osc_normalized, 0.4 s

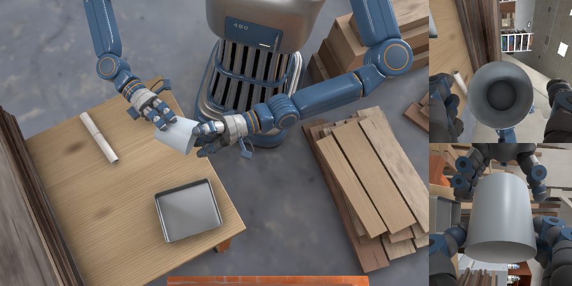R 605 -121 1035, 51 86 0, 0 -1 100, 69, tips 0 -47 116, 15 45 117, -15 45 117. L 613 -27 1036, 60 -80 0, 0 0 100, 111, tips 0 68 117, 15 -65 118, -15 -65 118. Camera 925 107 2056, -29 -9 -95, -29 96 -1

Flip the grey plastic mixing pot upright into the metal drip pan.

[0.000, 0.000, 0.000, 0.000, 0.000, 0.000, 0.05, 0.000, 0.000, 0.000, 0.000, 0.000, 0.000, 0.000, 0.000, 0.000, -0.019, -0.204, -0.007, 0.000, 0.000, 0.000, -0.36, 0.000, -0.072, 0.004, 0.000, 0.076, 0.003, 0.000, 0.076, 0.003]
